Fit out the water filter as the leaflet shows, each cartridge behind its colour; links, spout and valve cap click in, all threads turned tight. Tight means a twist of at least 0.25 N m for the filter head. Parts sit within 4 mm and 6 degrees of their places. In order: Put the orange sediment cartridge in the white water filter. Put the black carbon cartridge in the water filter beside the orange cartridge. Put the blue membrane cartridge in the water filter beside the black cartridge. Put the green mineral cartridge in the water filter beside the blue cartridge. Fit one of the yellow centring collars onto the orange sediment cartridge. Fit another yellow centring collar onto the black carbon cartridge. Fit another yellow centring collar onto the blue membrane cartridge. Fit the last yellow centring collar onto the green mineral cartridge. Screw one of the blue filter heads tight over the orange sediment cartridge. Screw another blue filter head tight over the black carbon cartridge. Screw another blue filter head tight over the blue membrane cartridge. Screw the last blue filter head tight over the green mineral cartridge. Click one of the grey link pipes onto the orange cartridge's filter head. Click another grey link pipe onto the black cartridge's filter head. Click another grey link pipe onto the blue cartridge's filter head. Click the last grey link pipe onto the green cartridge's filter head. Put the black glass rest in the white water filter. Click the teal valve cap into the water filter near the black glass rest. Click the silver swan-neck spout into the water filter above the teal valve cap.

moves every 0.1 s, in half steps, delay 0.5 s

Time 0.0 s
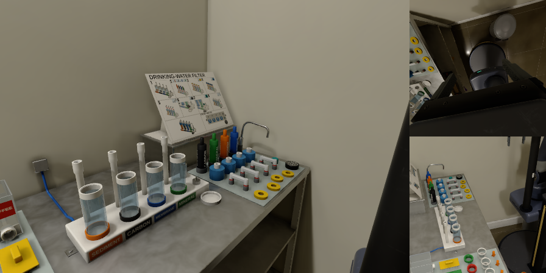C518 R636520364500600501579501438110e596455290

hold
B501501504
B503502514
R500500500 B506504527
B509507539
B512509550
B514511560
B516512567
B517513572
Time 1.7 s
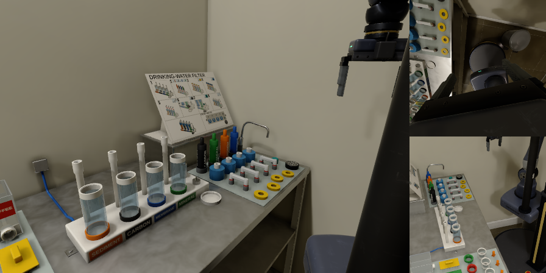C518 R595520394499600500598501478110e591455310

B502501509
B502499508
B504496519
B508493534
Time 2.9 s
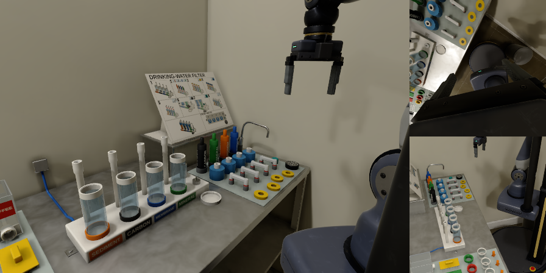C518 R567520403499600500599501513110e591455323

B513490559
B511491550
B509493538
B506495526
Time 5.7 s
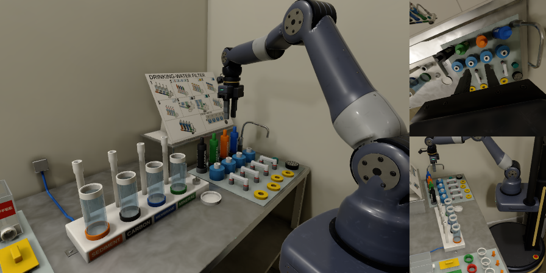C518 R525556477499600500570501572033e563478401

hold
hold
hold
hold
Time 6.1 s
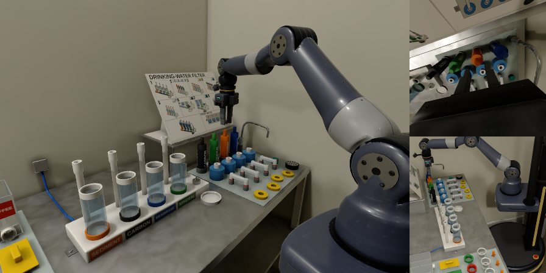C518 R523564487499600500567500574033e559490411

R501496497
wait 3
R500514500
R497528499
R497540499498500501500
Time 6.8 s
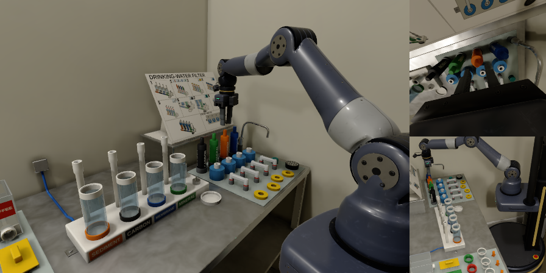C518 R523564487499600501567500574033e559490411

R499544498
R502538499
R502524499
hold
hold
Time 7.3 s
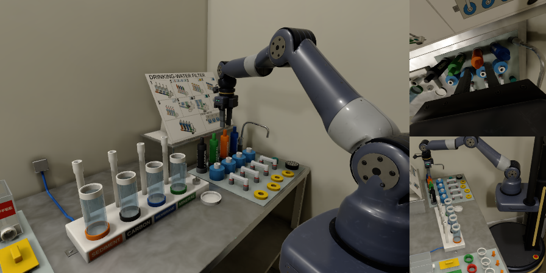C518 R523567487499600500567500574033e559491412

hold
R502500499500500500466
hold
hold
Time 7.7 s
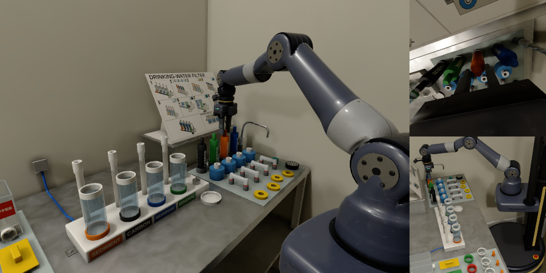C518 R522575487499600500567501574033e558493414

hold
hold
hold
hold
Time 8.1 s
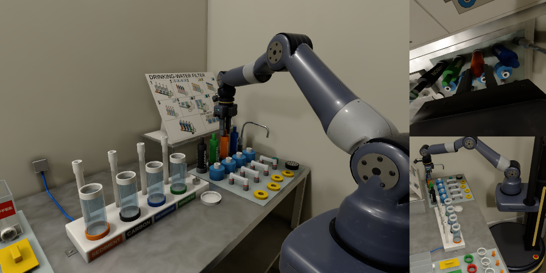C518 R522576487499600500567501574024e558494414

hold
R499482498
R499462498
R501438497
R502416499
R501394497
R500382494
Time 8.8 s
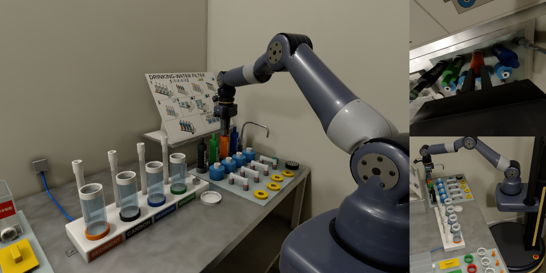C518 R522576487499600500567501574014e558494414

R493378479
R485386461
R471406438
R460430416
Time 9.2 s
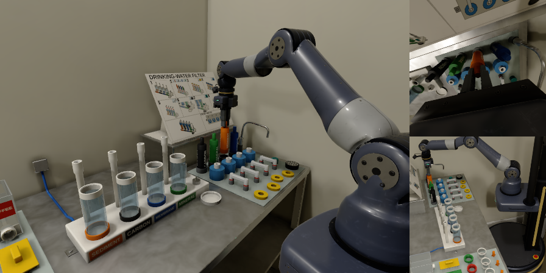C518 R522563487499600500567501574014e559491412

R453456400
R448478391
R446492391
R445498390
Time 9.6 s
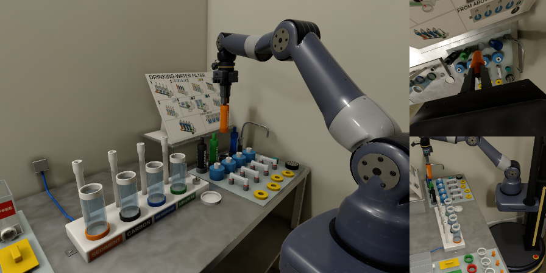C518 R520537483499600500567501574014e559486408

R443502390
R441502391
R441502395
R438502394
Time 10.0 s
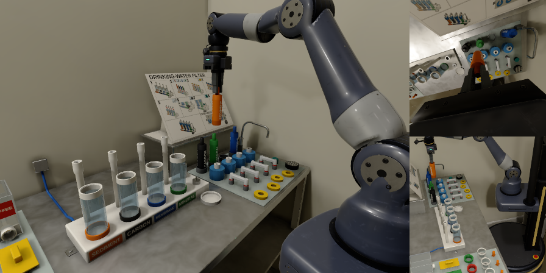C518 R510527462499600500567501574014e558474392

R434500395
R433500398
R429502399
R428502401
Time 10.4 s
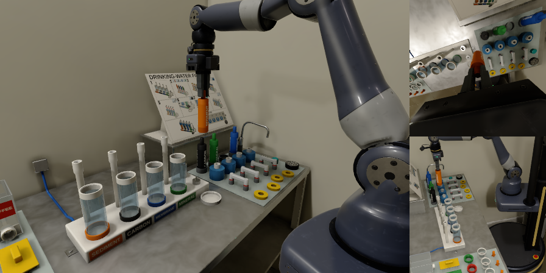C518 R497528438499600500567501574014e557467378

R429502405
R426502402
R425502405
R422502408
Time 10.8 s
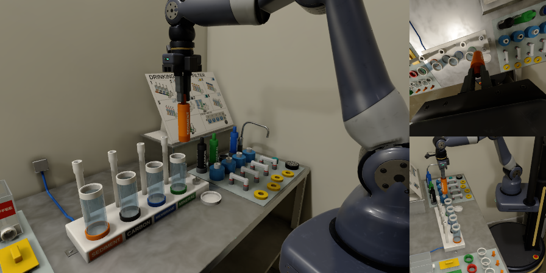C518 R480529412500600500567501574014e552465368

R420502410
R422504410
R429508416
R437512430
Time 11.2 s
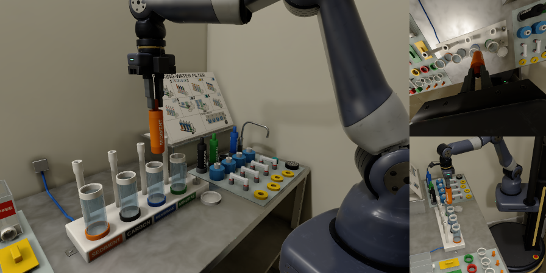C518 R466529393500600499567501574014e545468363

R457514453
R474516471
R489508487
hold
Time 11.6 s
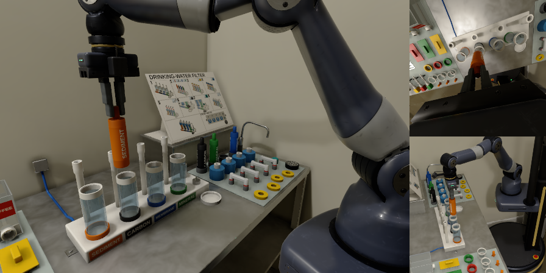C518 R448530373500600499567501574014e531476357

R504498501
hold
hold
hold
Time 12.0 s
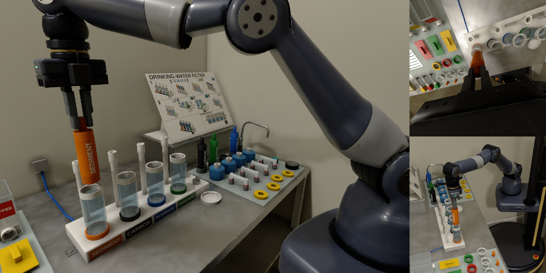C518 R437534361500600499567501574014e521486353

hold
hold
R504498501
hold
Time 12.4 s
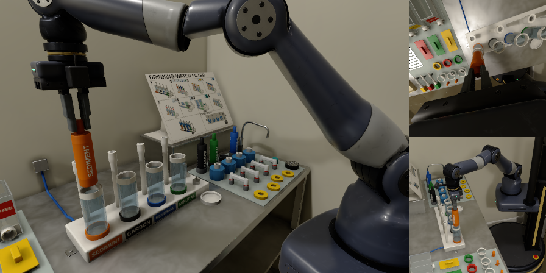C518 R436534361500600499567501574014e520486353

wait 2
R503510501
R503522501
R503530501
R504538499
R504552499
R502562499
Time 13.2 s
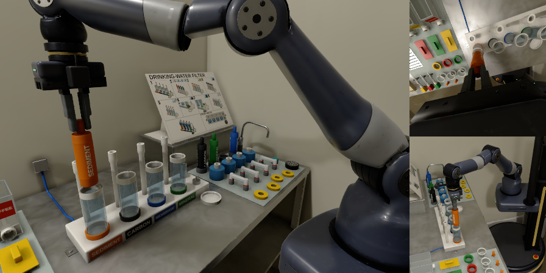C518 R437535361500600499567501574014e521486353

R502568499
R503568501
R503564501
R502560499
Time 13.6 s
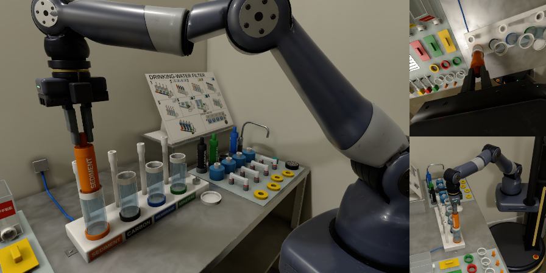C518 R437543361500600499567501574014e521485353

R502546499
R502530499
R504512501
hold
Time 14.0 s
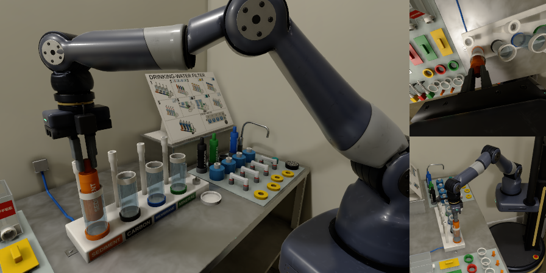C518 R437560361500600499567501574014e520487353

R502498499
hold
R502500499500500500514
hold
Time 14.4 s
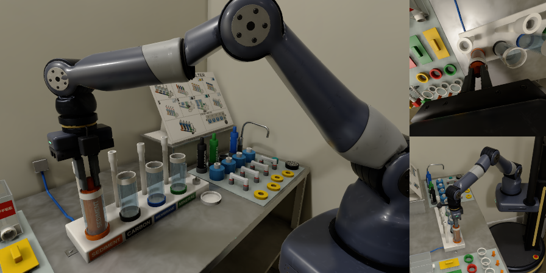C518 R437568361500600499567501574014e519488353

hold
hold
R503494501
R503478501
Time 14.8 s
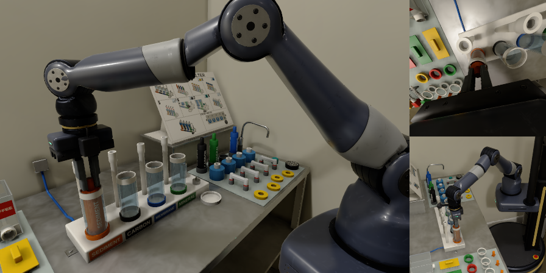C518 R437568361500600499567501574015e519488353

R504456501
R511428509
R524410524500500500505
R550422551
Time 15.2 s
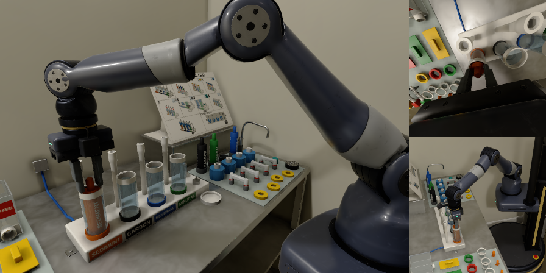C518 R437568361500600499567501574028e519488353

R573452577
R585480592
R583504595
R582516597
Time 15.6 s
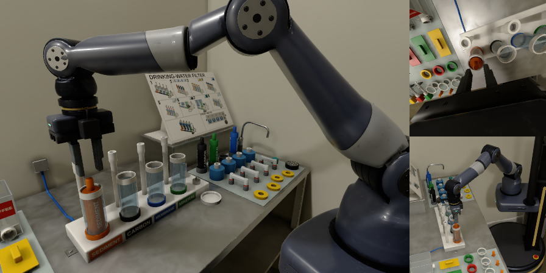C518 R438556362500600499567501574029e521486354

R581518600
R576518604
R572520607
R568520606
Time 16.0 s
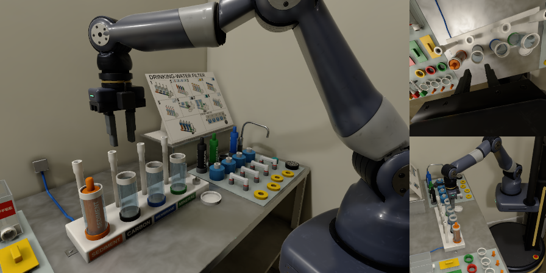C518 R456548382499600499567501574033e536473361

R566518611502500499500
R560518615
R558520614
R554520615
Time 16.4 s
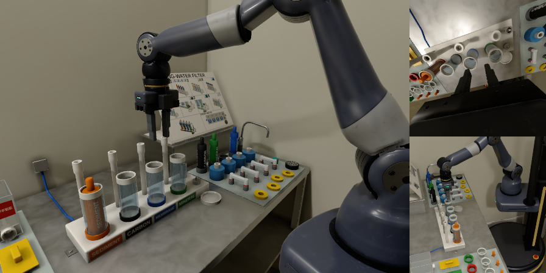C518 R471552402499600499567502574033e544469367

R550522616
R545524605
R539524595
R528524567
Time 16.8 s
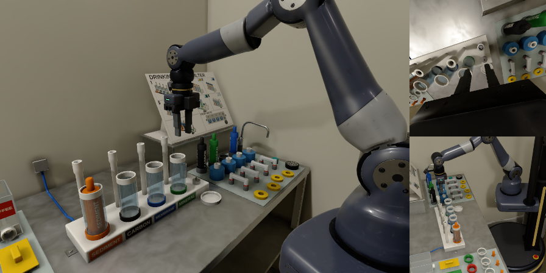C518 R484557427499600499567501574033e548470377

R517522539
R507512517
hold
hold
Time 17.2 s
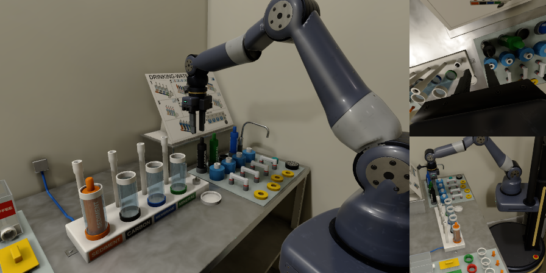C518 R495562451499600499567501574033e549477390

hold
hold
hold
R501498497
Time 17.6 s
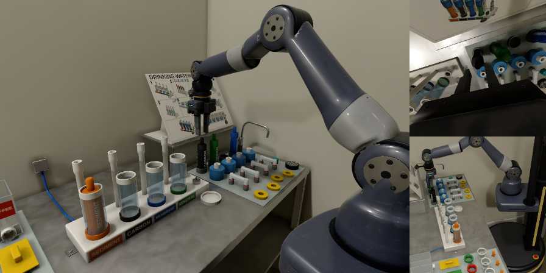C518 R498566459499600500567501574033e549482397

hold
R501498497
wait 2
R502510499
R502522499
R501532497
R501534497
R502528499
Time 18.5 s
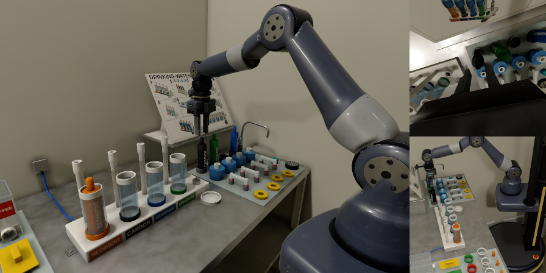C518 R497566459499600500567501574033e549482397

R502518499
R504508499
hold
hold
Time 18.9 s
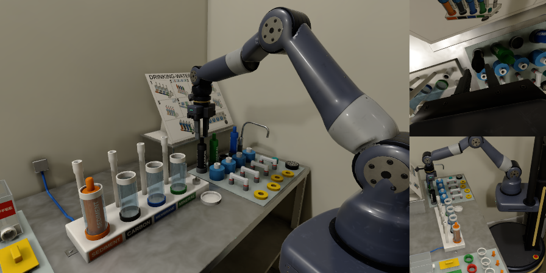C518 R497572459499600500567501574033e548483398

R502498499500500500466
hold
hold
hold
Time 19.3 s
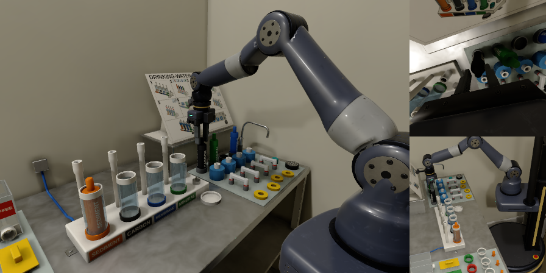C518 R497575459499600500567501574033e547484399

hold
hold
hold
hold
R501482497
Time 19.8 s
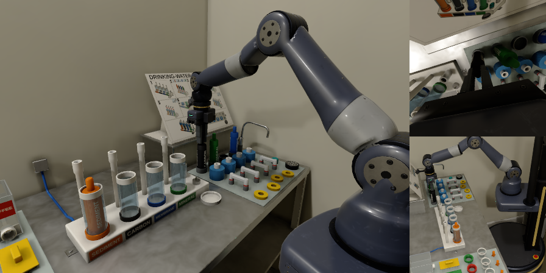C518 R497575459500600500567501574015e547484399

R501462497
R502434499
R501412497
R501394489
R497384478
R487388454
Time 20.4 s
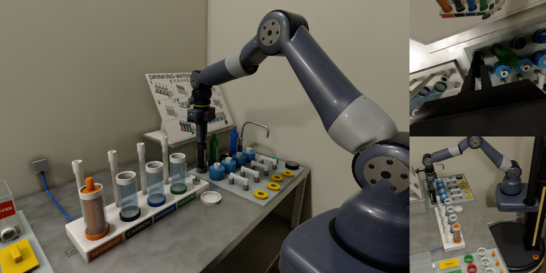C518 R497572459500600500567501574014e548483398

R478404427
R471428404
R467454393
R461476386
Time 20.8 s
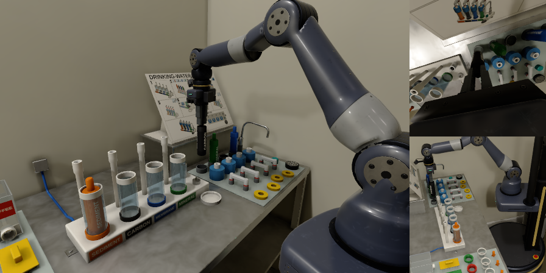C518 R497553458499600500567501574014e550479395

R456488384
R450494386
R445494388
R438494392
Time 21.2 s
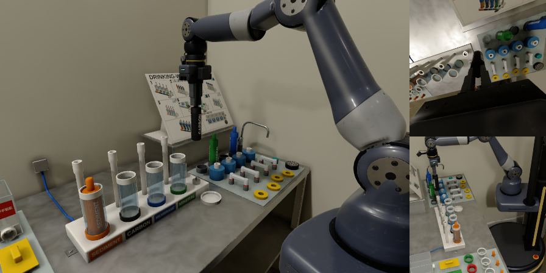C518 R490534437500600500567500574014e553469380

R433494396
R426496400
R425496405
R428500414
